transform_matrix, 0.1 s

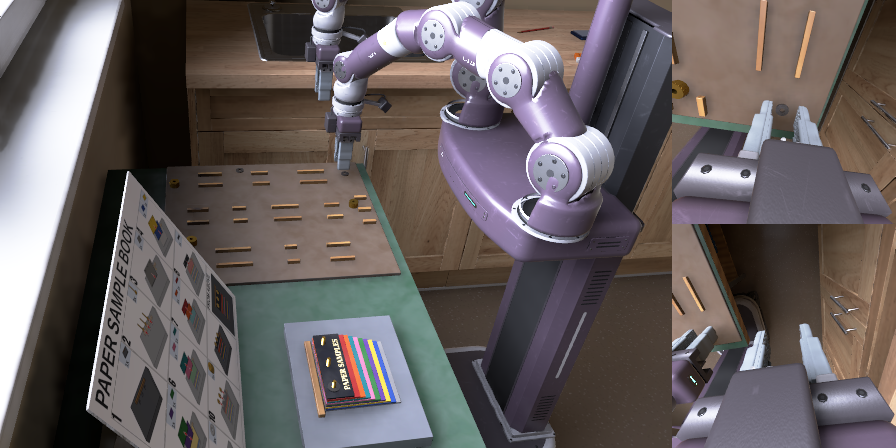R 343 -419 941, 0 0 -100, 0 -100 0, 37. L 319 -254 846, 1 0 -100, -1 -100 0, 28. Base. Camera 623 941 1555, -20 -79 -59, -98 19 8
right matrix: 1.000 -0.001 -0.002 0.343 -0.001 -1.000 0.003 -0.419 -0.002 -0.003 -1.000 0.941; gripper: 0.037
left matrix: 1.000 -0.006 0.007 0.319 -0.006 -1.000 0.004 -0.254 0.007 -0.004 -1.000 0.846; gripper: 0.028
base: 0.000 0.000 0.000

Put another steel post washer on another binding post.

right matrix: 1.000 -0.001 -0.003 0.343 -0.001 -1.000 0.004 -0.419 -0.003 -0.004 -1.000 0.941
left matrix: 1.000 -0.007 0.007 0.319 -0.007 -1.000 -0.002 -0.255 0.007 0.002 -1.000 0.843
